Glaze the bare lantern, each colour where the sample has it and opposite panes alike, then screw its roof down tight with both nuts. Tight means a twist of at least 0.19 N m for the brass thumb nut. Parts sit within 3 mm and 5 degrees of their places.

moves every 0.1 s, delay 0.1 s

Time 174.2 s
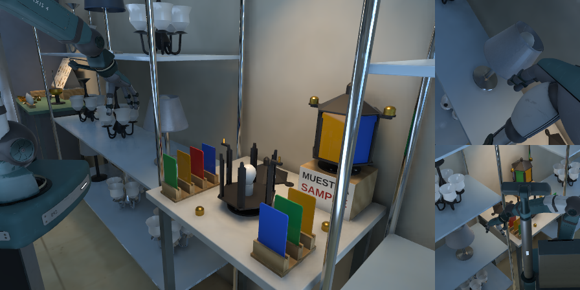C519 R420544482500600500539500592096t515488623i521606624m504606625e380463376

hold
Rm500498500
Ri498500500m500481499
Ri496500500m500456485
Ri495500500m501445462
Rm502460457
Ri498500500m502483470
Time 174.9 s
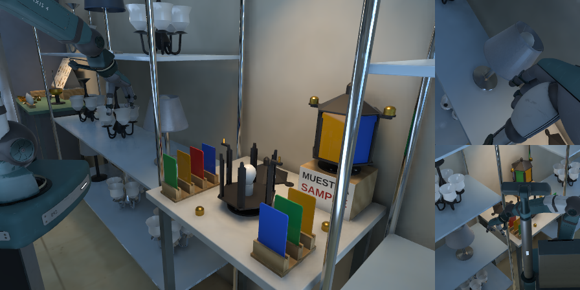C519 R420544482500600500539500592076t515488623i517605624m505552599e380463376

hold
Rm500499494
Rt500501500i500499500m500500495
R501503495497501501500t500512501i500489501
R503507487493502503500t500513501i500487501
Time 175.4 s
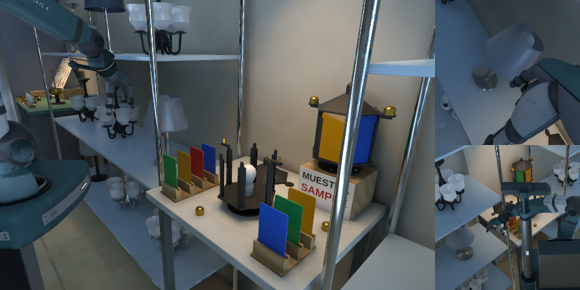C519 R420544482499600500539500592070t515489623i516604624m506544575e380463376

R506511475487505506500t500514501i500485501
R507514465483507508500t500513500i500486500
R508514455480509510500t500513500i500487500
R509512446478511512500t500513500i500488500
R508511442478512512500t500511500i500488500
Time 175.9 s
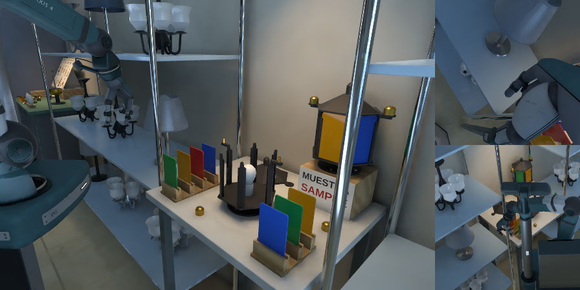C519 R422550464484595474547531583036t515511624i516580625m506544574e380463378

R505511440480513513500t500510500i500488500
R501515440482514513500t500509500i500495500
R496521442485514513500t500509500i500495500
R500523449489516510500t500502499i500495499
R509522459495518505500t501513496i502482495m500500497
